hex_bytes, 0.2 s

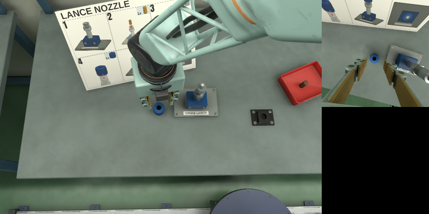R -4 783 265, 2 100 -1, 98 -1 18, 58. Camera 894, 0 96 30, 100 0 0

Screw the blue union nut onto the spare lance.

7FE7E69607FF8026CCAB2
